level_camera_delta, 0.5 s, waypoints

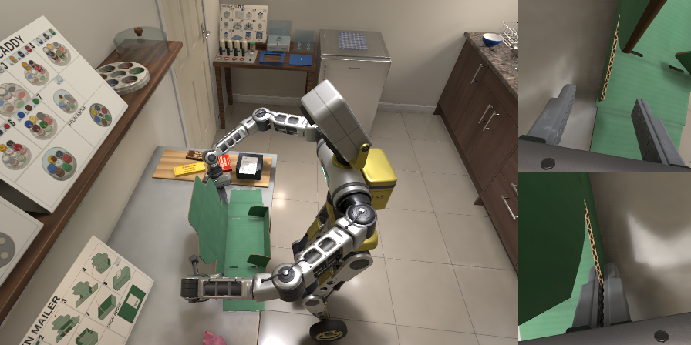R -155 1113 932, 27 82 -50, -95 30 -3, 2. L -151 1091 545, 24 83 51, 96 -29 2, 56. Base. Camera 1156, 0 71 71, 100 0 0

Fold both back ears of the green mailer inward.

R500501500500500501498 L506525517500500500458 B500500500
